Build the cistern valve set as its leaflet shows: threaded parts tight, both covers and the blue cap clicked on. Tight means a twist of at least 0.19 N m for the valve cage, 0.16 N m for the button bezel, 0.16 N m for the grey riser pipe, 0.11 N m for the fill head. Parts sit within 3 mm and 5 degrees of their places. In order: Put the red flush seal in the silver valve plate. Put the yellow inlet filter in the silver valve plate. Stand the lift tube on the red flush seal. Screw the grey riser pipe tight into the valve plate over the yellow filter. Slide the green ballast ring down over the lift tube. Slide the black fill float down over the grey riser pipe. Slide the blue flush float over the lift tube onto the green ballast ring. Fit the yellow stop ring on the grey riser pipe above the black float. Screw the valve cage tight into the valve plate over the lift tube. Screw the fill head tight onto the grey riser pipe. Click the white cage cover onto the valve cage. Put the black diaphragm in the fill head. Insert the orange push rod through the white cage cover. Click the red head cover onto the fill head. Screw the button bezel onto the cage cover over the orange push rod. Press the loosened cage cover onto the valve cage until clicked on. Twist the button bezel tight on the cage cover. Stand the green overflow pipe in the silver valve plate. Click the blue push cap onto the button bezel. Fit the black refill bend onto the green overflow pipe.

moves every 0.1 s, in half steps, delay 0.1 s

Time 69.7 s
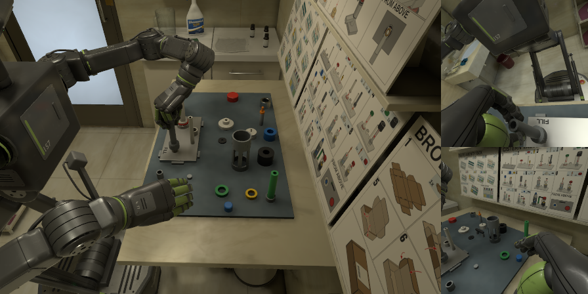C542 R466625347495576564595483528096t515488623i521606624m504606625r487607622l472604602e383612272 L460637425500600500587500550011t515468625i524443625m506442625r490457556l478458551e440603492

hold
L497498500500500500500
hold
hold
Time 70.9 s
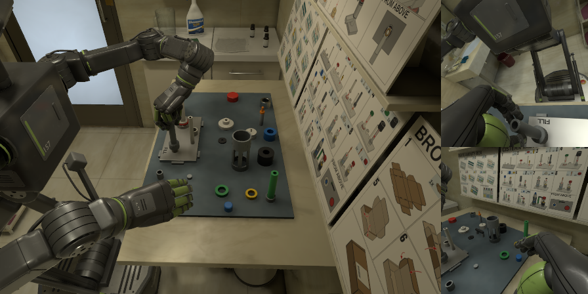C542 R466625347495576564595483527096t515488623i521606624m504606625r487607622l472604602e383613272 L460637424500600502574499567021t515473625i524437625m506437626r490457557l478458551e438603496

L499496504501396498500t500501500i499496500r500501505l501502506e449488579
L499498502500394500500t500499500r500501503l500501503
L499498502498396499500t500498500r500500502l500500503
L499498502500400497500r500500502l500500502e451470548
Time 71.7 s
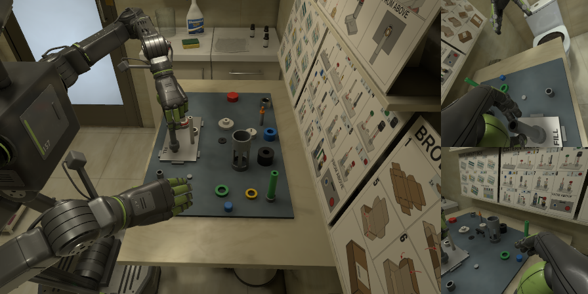C542 R466625347495576564595483527096t515488623i521606624m504606625r487607622l472604602e383612272 L461637425499600502440498580025t515473625i523433625m506433625r490459564l478460558e420590515

L499498502501412498500e507452472
L499498502501408498500r500501501l500501501
L499496502500404500500
L499498502500400500500e536446421
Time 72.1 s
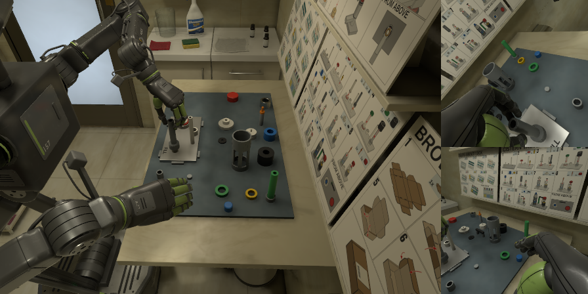C542 R466625347495576564595483527096t515488623i521606624m504606625r487607622l472604602e384612272 L461636425499600501403499524025t515473625i523433625m506433625r490460566l479461559e423581507

L500498503501400498500
L500496503501430498500
L496498502502470501500
L496498505502494501500
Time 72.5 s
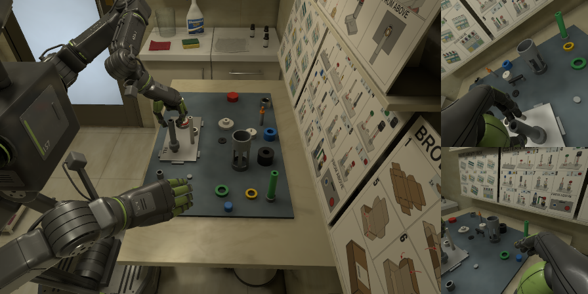C542 R466625347495576564595483527096t515488623i521606624m504606625r487607622l472604602e384612272 L461636425501600500403501474025t515473625i523433625m506433625r490460566l478461560e428574495

hold
L499498502500498500500t500495500i500503500m500503500
L498500499500468500500t500494500i500505500m500505500
L497500500500432500500t500494500e520480434
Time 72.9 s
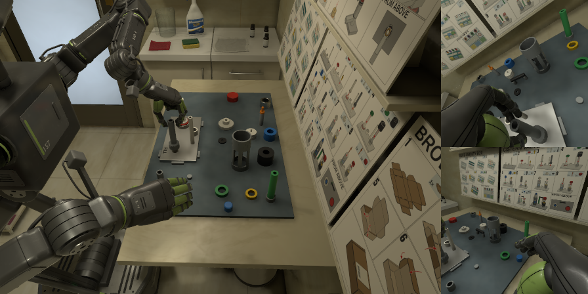C542 R466625348495577564595483528096t515488623i521606624m504606625r487607622l472604602e384612272 L461636425500600500405500470022t515471625i523435625m506435625r490460566l478461560e429573494

L497498500500414500500t500499500i500505500m500505500e518474420
L497498500502408501500i500505500m500505500e503456413
L497498503500406500500i500505500m500505500e493452413
L497496503501412498500t501494498i500501499m500501499
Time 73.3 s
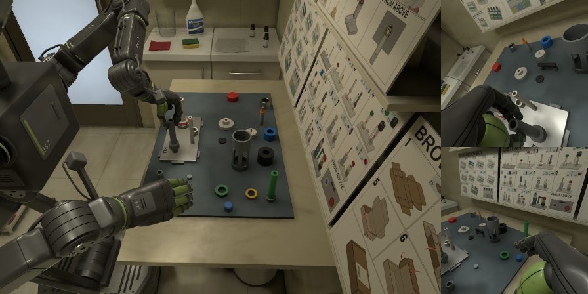C542 R466625347495576564595483527096t515488623i521606624m504606625r487607622l472604602e383612272 L461636425500600501449501414015t514470625i524441626m507440626r490460566l478461560e431565474

L496498502500472500500t502484495i499504498m499505497r500500498l501499498
L497500503500548500500t503476491i498508496m499509494r500500497e490496528
L499498504500590500500t503475491i498512496m499513494l501500497
L499498504500598500500m500511495r500500497l501500497
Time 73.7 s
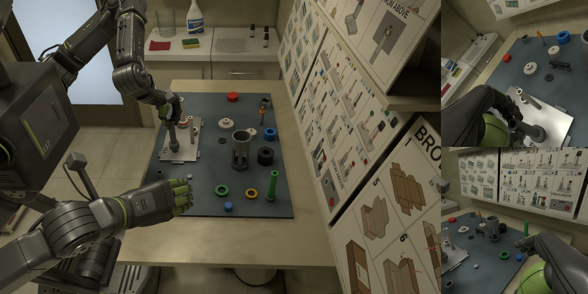C542 R466625347495576564595483527096t515488623i521606624m504606625r487607622l472604602e383612272 L461636424500600501435501424010t516466624i523441625m506441624r490460563l479460557e429564477

L499498504500600500500r500500497
L500500503500600500500t501476491l500500498
L499500502500600500500r500500497l500500498
L499500502500600500500
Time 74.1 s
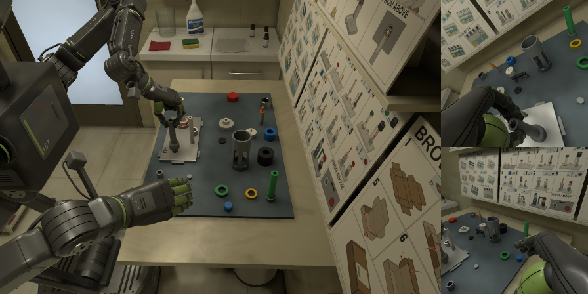C542 R466625347495576564595483528096t515488623i521606624m504606625r487607622l472604602e384612272 L461636425500600501401500487010t515466624i524442625m506440625r490460560l479461555e425570496

L499500502497600500500r500499497l500499498e467552586
L499500502497598500500
L497500500498594499500
L498500499498586499500m499512495r500499498l500499498
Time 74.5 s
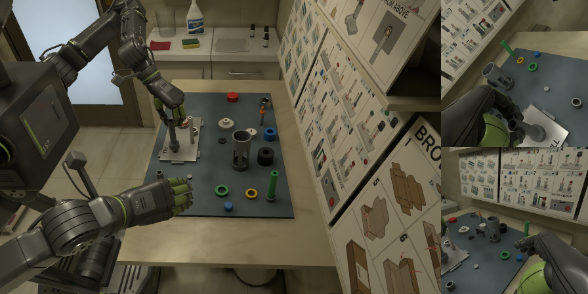C542 R466625348495576564595483527096t515488623i521606624m504606625r487607622l472604602e383612272 L461637425500600502417499556010t515466624i524442625m506440625r490459558l479460553e419581512

L498500499498582499500
L498500499500582500500e514564514
L498500499500584500500i498510496r499498499e529582503
L498500499499590502500
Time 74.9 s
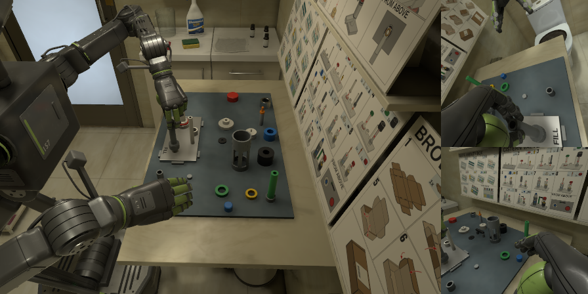C542 R466625348495577564595483527096t515488623i521606624m504606625r487607622l472604602e383612272 L460637425500600502466498594010t514466624i524442625m505441625r490458556l478459551e422595515

L498500499499596502500
L498500499500598500500
L497500497500594500500
L497500497500578503500e541508446
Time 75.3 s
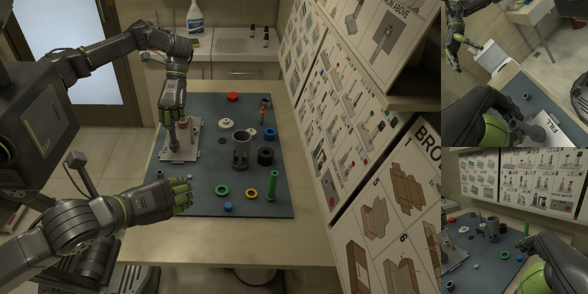C542 R466625348495577564595483527096t515488623i521606624m504606625r487607622l472604602e383612272 L460637425501600501536499593010t515467624i524442625m505442625r490457556l478459551e431602506

L496500499502558501500
L496498499500548500500
L496498499500548500500t500476490m500510495l500499500
L496500499502548501500e521494461
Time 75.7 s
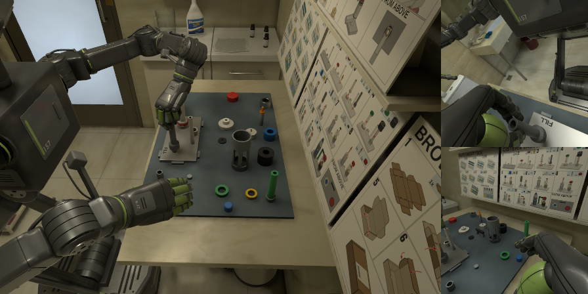C542 R466625348495577564595483528096t515488623i521606624m504606625r487607622l472604602e383612272 L461637425500600500569499572010t515467624i524442625m505442625r490457556l478459551e437603498

L496500499502544501500
L496498499503528500500
hold
hold
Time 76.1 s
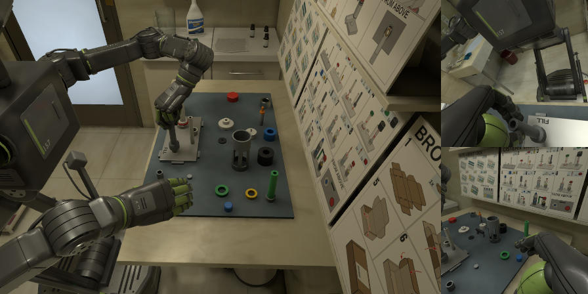C542 R466625347495576564595483528096t515488623i521606624m504606625r487607622l472604602e383612272 L461637425500600501583499556010t514467624i524442625m505442625r490457556l478458551e439602493

L494498498500518500500
L494498498500536500500
L494498498502544501500e515496463
L494498498502542501500
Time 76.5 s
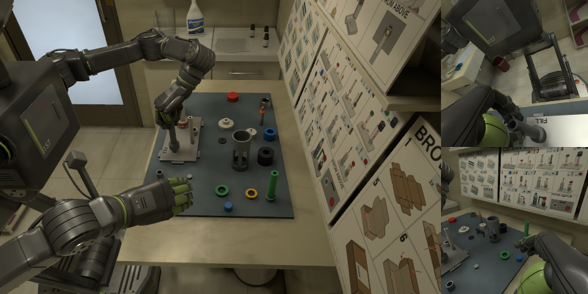C542 R466625348495577564595483527096t515488623i521606624m504606625r487607622l472604602e383612272 L461637425500600501593500537010t514467624i524442625m505442625r490457556l478458551e441602488

L494498498501526498500
L494498498501510498500
hold
hold
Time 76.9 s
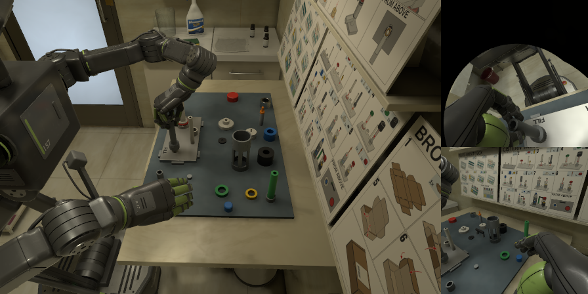C542 R466625348495576564595483528096t515488623i521606624m504606625r487607622l472604602e383612272 L461637425501600501597499526010t514467624i524442625m505442624r490457556l478458551e442602486

L497498500500500500500
hold
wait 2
L499498502500500500500
hold
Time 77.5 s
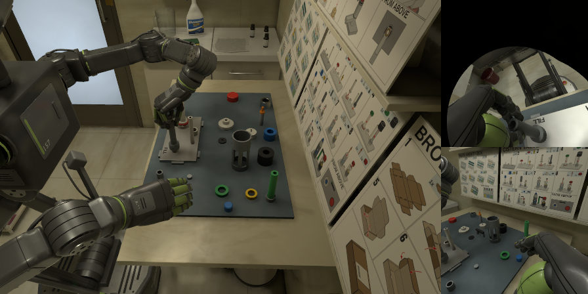C542 R466625347495576564595483527096t515488623i521606624m504606625r487607622l472604602e383612272 L461637425500600500597500526009t514467624i524442625m505442625r490457556l478458551e442602486

hold
hold
L499498502500500500500
Lt500477491
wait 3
L494498501501502498500t499487496i498506498m500506497
L491498498503496500500t500499500i500501500m500501500
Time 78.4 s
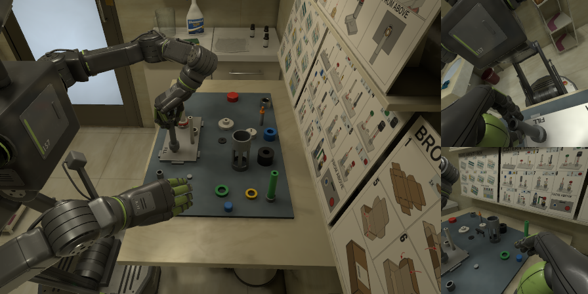C542 R466625347495576564595483527096t515488623i521606624m504606625r487607622l472604602e383612272 L461637425500600500597500526009t514466624i524442625m505441625r490457556l478458551e442602486

L491498498502460501500t500502500i500498500m500498500
L494496498500420500500t500503499i501495500m500495500e474498561
L494498501500402500500t500504499i500492500m500493500r500501502l500501501
L495498503500398500500m501494500r500502504l500501502
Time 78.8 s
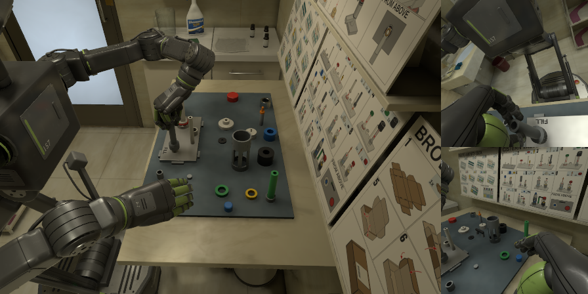C542 R466625347495576564595483527096t515488623i521606624m504606625r487607622l472604602e383612272 L460637424500600502579499561017t513471624i524439625m505439624r490457556l478458551e437602496

L497496503498398499500t502502500r501503505l501502505e449492579
L500498503498406499500m501498501r500501506l501501503
L500498503497442500500t501500501l501502505
L499498502497480500500r500500504l501501504
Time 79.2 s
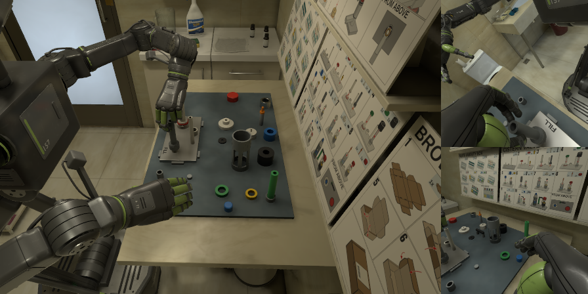C542 R466624348495576564595483528096t515488623i521606624m504606625r487607622l472604602e383612272 L460637424500600502521498598025t515474624i524433625m506434625r490460562l478460555e428600509

Lr500500502
Lr500500502
L497498503500500500500l500500501
hold
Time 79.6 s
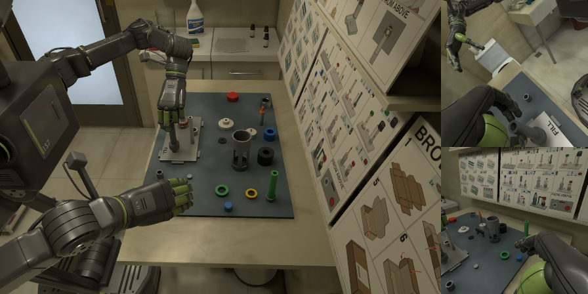C542 R466625347495576564595483528096t515488623i521606624m504606625r487607622l472604602e383612272 L460637424500600501518499598025t515474625i524433625m506433625r490459565l479461559e428600510

L497498503501476498500t500494500i500504500m500505500l500500501
L499500504501436498500e469476529
L499498504500414500500t500494500m500505500
L497496503498410499500t500500499i500504501m500506500
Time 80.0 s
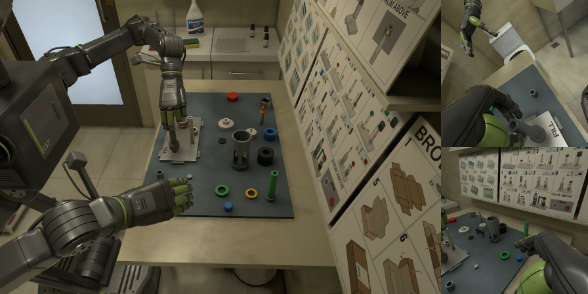C542 R466625347495576564595483528096t515488623i521606624m504606625r487607622l472604602e383612272 L460637425500600502478498598016t515469625i524437625m506438626r490459566l479461560e423596515

L499498502498412499500t500501500i500504501m500501500
L499498502500412500500i500505500e489456494
L499498502500418500500t500499500i500502499m500503499
L499498502498468499500t501490497i499506497m500507497r500500499l500500499
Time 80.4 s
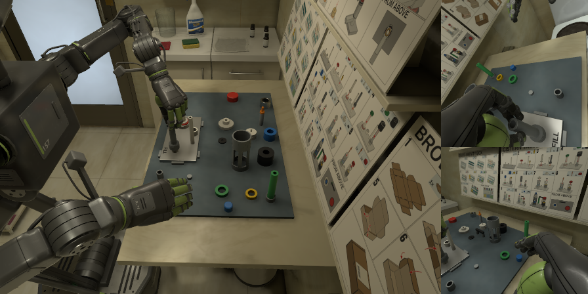C542 R466625347495576564595483527096t515488623i521606624m504606625r487607622l472604602e383612272 L461637425500600502424499565015t515470625i524440626m506438626r490459566l479461560e420588514

L499498502500524500500t502481493i498510496m499512495r500500497l501500497
L499500504500544500500t502478492i498510496m499512494
L499498502498540499500t501479492i498511496r500500497
L499498502500536500500t500477491i497512495m500512494r500500497l501500497
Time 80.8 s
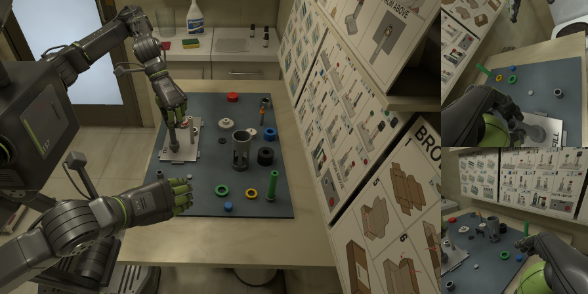C542 R466625347495576564595483528096t515488623i521606624m504606625r487607622l472604602e383612272 L460637425500600501440499580010t517467624i524442625m505441625r490459563l479461557e420591516

L499498502500534500500t499478491i497511496m500512495
L499498502499522502500r500500497
Lt497478491r500499497l500500498
hold
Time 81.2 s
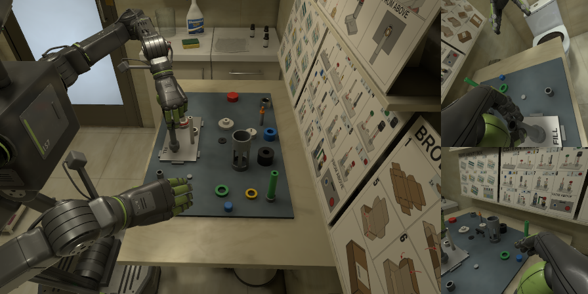C542 R466625347495576564595483528096t515488623i521606624m504606625r487607622l472604602e383612272 L460637425500600501454499589009t518466624i524442625m506441625r490459559l479461554e421593516

L499498502
L499498502500502500500t496478492r500499498l500499498
L499498502500520500500e503498497
L500498500500542500500
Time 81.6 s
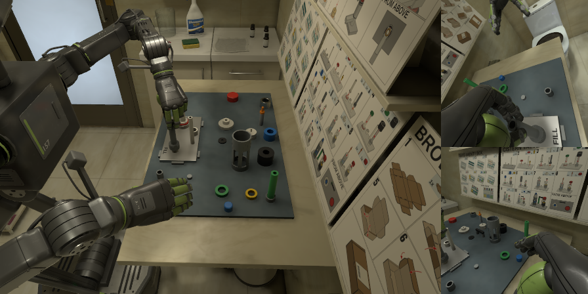C542 R466625347495576564595483527096t515488623i521606624m504606625r487607622l472604602e383612272 L460637425500600501460499591009t518466624i523442625m505441625r490458557l479460552e421593516

L500498500500552500500t495478491r499499499l500499499
L499498502500554500500
L499498502500556500500
L497498500500554500500t493478491l500499500
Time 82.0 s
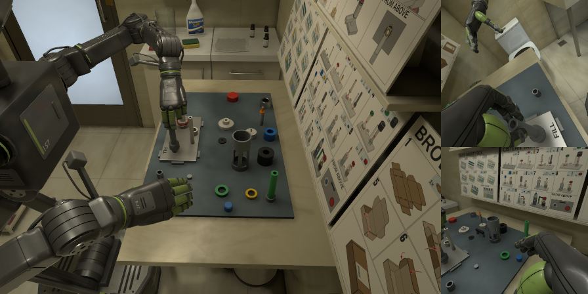C542 R466625347495576564595483527096t515488623i521606624m504606625r487607622l472604602e383612272 L461637425500600502498498600009t518466624i523441625m505442625r490457556l478459551e425598513

L494498501500534500500t492481492i498511496m500509495
L494498501500514500500t492479491i498512495
Lt492478491i498513495m501509495
hold
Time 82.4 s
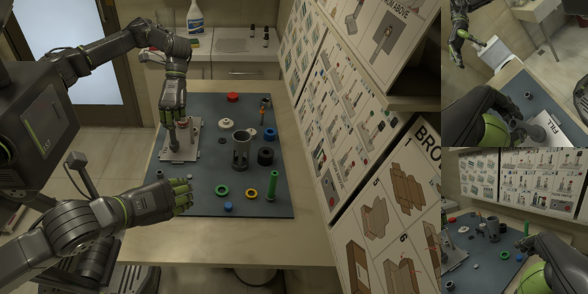C542 R466625347495576564595483527096t515488623i521606624m504606625r487607622l472604602e383612272 L461637425500600501514499599009t518466624i523441625m505443625r489457556l478458551e427599511

L494498501500502500500t491478491
L494498501500518500500
L493498502502534501500e519500477
L493498502500528503500
